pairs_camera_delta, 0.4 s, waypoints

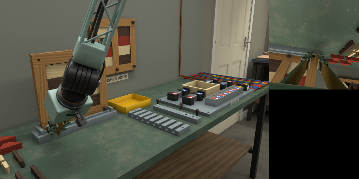R -298 154 840, -45 55 70, -74 21 -64, 14. Base. Camera 412, -3 -96 -28

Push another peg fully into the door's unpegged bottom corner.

position x=-2 y=+1 z=+3 rotation rx=+0.0 ry=-0.2 rz=+0.2 grip=-6 | base forward=+0 left=+0 turn_left=+0.0
